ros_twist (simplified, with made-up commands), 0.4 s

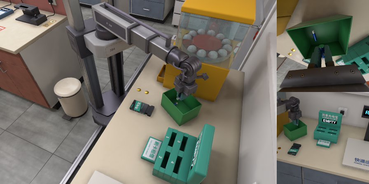R 638 36 951, -1 0 -100, 99 -12 -1, 13. Camera 952 -490 1615, -52 42 -75, 62 78 1

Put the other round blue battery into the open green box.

twist: {linear: {x: 0.000, y: 0.000, z: -0.039}, angular: {x: 0.00, y: 0.00, z: 0.00}}
gripper: {position: 0.000}
